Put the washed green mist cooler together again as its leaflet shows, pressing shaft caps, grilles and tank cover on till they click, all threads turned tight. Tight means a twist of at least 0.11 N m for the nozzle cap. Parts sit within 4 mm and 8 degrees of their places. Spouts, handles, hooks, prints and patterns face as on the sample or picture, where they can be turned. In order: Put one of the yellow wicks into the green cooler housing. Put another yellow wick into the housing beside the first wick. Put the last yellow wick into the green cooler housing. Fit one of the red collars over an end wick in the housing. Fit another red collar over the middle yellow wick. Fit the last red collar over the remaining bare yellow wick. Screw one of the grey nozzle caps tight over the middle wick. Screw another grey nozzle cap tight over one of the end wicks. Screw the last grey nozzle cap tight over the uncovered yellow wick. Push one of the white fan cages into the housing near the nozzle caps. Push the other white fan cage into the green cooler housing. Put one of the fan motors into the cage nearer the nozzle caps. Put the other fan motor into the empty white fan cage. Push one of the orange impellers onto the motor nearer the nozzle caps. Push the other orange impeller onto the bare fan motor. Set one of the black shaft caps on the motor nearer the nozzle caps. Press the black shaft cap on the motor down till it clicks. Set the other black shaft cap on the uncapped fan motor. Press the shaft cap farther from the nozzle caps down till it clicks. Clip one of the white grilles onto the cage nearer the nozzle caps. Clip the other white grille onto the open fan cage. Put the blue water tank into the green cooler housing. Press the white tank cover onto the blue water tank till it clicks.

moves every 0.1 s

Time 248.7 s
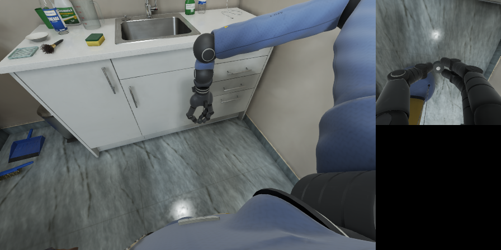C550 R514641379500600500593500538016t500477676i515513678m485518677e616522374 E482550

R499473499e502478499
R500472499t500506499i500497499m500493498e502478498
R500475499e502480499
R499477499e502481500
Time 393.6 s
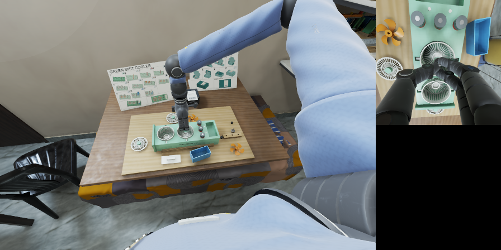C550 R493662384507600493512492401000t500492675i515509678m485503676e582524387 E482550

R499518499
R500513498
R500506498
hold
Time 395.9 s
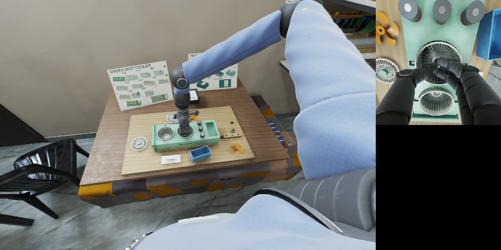C549 R493673384501600500513500401000t500489677i515507677m485504677e585531387 E482550

R498509499i500498500
R497509499i500499500
R498509498m500501501
R498509498
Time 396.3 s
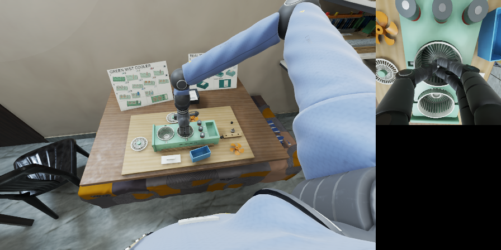C549 R493674384501600500513500401000t500488677i515506676m485505677e584532388 E482550

hold
Rt500503499
Ri500499502
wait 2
R499506498t500502500i500500501
R499504498t500501500i500501500
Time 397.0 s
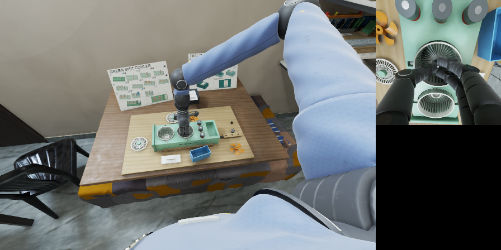C549 R493674384501600500513500401000t500488677i515506676m485505677e584532388 E482550

R499502498t500499500i500502500m500502500
R499499498t500497500i500503500m500503500
R499494498t500495500i500504500m500505500
R499489498t500494500i500507501m500511501
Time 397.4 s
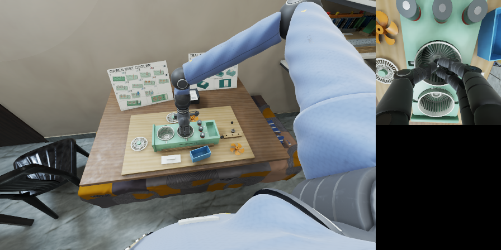C550 R493673383501600500513500401000t500486677i515509676m485506677e585532387 E482550

R499482498t500496500i500509502m500513501e505489498
R499480498t500498500i500505502m500512501e505486497
R499483499m500505500
R499490499m500500501
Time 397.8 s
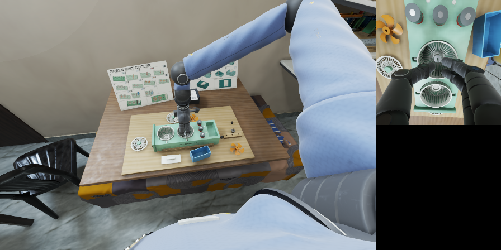C550 R493666383500600500513500401013t500482676i515516678m485519678e587527386 E482550

R499494500m500498500
Rm500498500
hold
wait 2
R502495499t500499500i500502500m500501500
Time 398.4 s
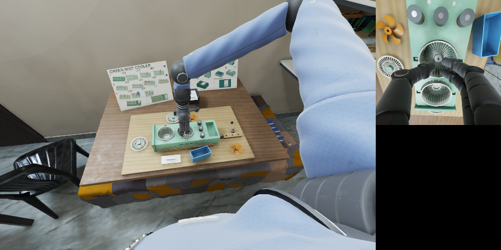C550 R493665383500600500513500401012t500482676i515516678m485517678e587526386 E482550

R506491500
R517488502t500499500
R529488504
R541490506e544496485
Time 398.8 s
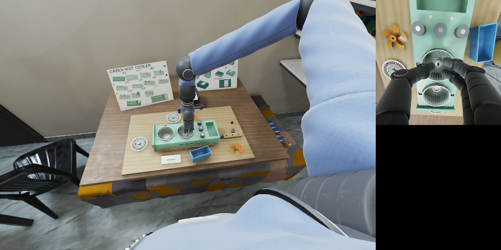C550 R500661384500600500513500401015t500481677i515518678m485518678e596524383 E482550

R549493507e551497481
R552495507e553499478
R552497508e550503477
R552498508e550505475
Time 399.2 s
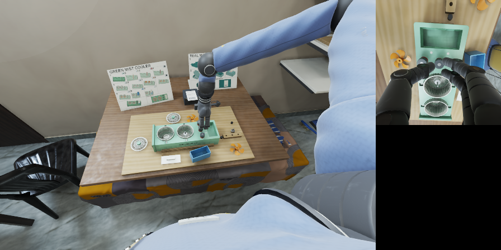C550 R522660388500600500513500401015t500481677i515518678m485518678e617524374 E482550

R551498508
R551499508e550519471
R552501508e550523469
R553504508e546518468
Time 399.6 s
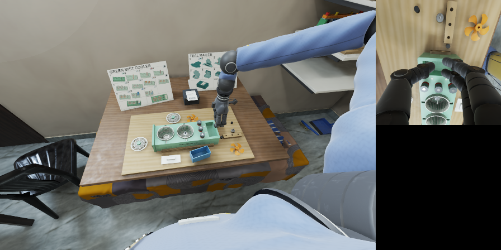C550 R545660392500600500513500401015t500481677i515518678m485518678e639530361 E482550

R551505508e538512470
R545509506e529511475
R538512505e527517477
R528514504e520523483
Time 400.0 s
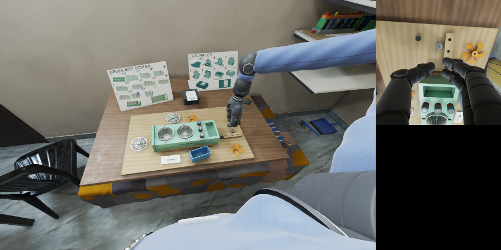C549 R565665396500600500513500401015t500481677i515518678m485518678e652536349 E482550

R519515503
R510513501
R503508499
hold
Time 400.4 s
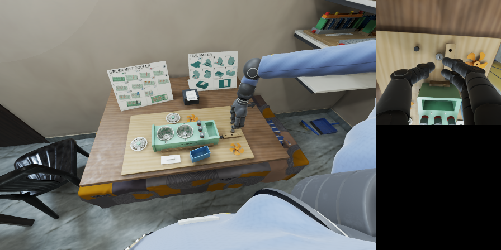C550 R570670397500600500513500401015t500481677i515518678m485518678e655540347 E482550

R499499499
hold
hold
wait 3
R498498499
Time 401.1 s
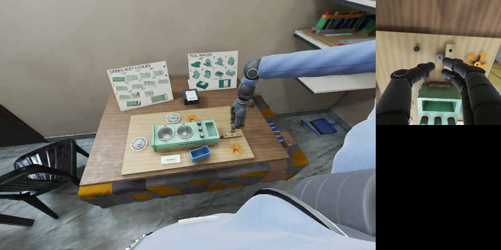C550 R570671397500600500513500401015t500481677i515518678m485518678e655541347 E482550

hold
hold
hold
R499502498
R499506498
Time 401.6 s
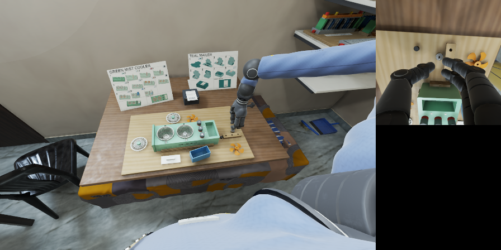C550 R570671397500600500513500401015t500481677i515518678m485518678e655541347 E482550

R499512498
R499516499e498512503
R499515498e500516501
R499511498e502515499
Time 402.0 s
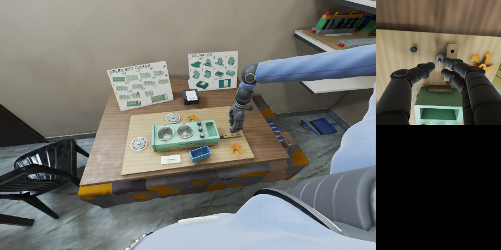C550 R570678397500600500513500401015t500481677i515518678m485518678e654545348 E482550

R500507499e502507499
R500504499e500505500
R499502499e500503500
hold
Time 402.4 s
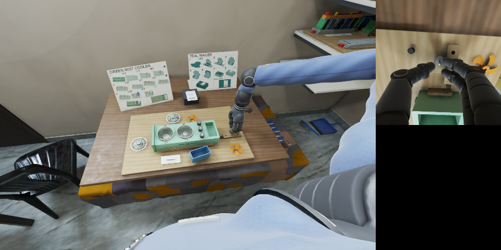C550 R570681397500600500513500401015t500481677i515518678m485518678e654547349 E482550

hold
hold
Rt500504500i500496500m500496500
Rt500505500m500495500
Rt500505500i500496500m500495500
